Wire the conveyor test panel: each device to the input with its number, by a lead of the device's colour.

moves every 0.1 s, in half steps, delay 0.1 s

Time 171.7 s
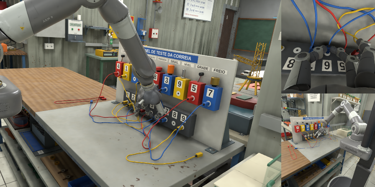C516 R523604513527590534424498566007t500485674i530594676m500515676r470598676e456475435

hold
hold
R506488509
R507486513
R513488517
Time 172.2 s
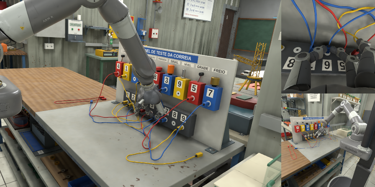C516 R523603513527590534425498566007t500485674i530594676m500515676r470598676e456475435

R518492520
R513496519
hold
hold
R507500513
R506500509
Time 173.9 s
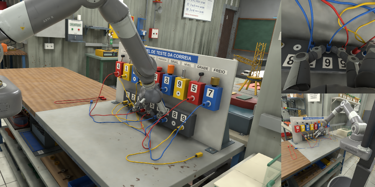C516 R525602514528589535425498566021t500477675i530624658m500521678r470621660e456475435

R496496499t500494501i500502499m500501500
R493496496i500498502
R480498480t500498500
R465496459t500501500
R451486438t500503500
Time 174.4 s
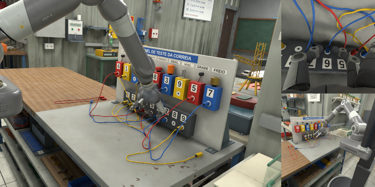C516 R520602510528589535424499565027t500472676i530625657m500523678r470624657e453471433

R441476424
R438466425t500503500
R435460432499498502500
R428454444496492501500
R420452454494488501500
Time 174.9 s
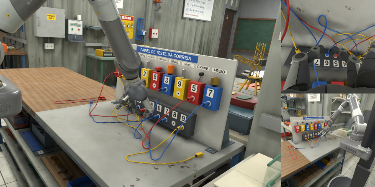C516 R503592491528590535423499564024t500476676i530625657m500523678r470624657e440454420

R415452468492486502500
R413454481492484502500
R408462505492484502500
R406468528492482502500
R409476546492480502500
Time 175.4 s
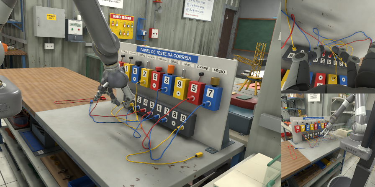C516 R480581488524592532415503553023t500476676i530625657m500523678r470624657e425444414

R413482555490480502500
R417486563490478502500
R420488568490476502500
R423490569490476501500
R425494571492478500500
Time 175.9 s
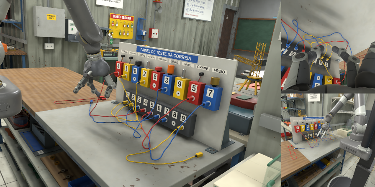C516 R455576506516595527405507532023t500476676i530625657m500523678r470624657e414439425

R426496575492478502500
R429496576490476502500
R431498577490476501500
R434498581490478501500
R437500584492478500500
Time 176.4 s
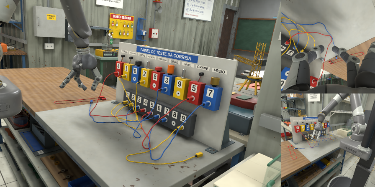C516 R437575525511597522401508512023t500476676i530625657m500523678r470624657e416442436

R442502587492478500500
R450506589492478502500
R458508593492478502500
R471512598492480500500
R483518601494482500500
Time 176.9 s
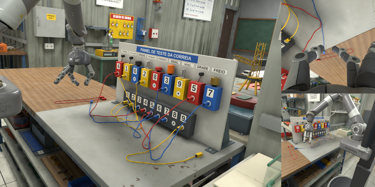C516 R422577553506599514401508488023t500476676i530625657m500523678r470624657e424456461

R497528600494482500500
R508536595494482500500
R514550587496484499500
R516564579498488499500
R517574566498490500500
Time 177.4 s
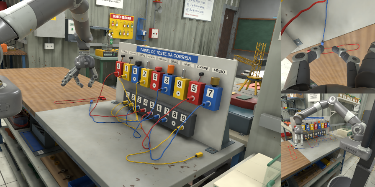C516 R423588577504600508404506473023t500476676i530625657m500523678r470624657e426473480

R520580553500492500500
R518570537502496500500
R514552521
R506526509
hold
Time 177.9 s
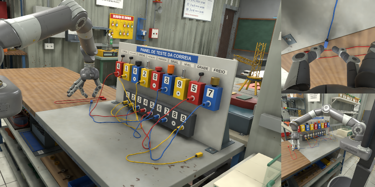C516 R427606588503600506405505468023t500476676i530625657m500523678r470624657e426494493

R502498500
hold
hold
hold
R506510499500494500500
R510524498498488500500
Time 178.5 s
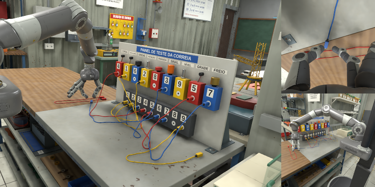C516 R427606588503600507405506468023t500476676i530625657m500523678r470624657e426494493

R510532498498488500500
R506532499500490500500
R501526498
R500516498t500505500m500496500
R500510500t500506500m500495500
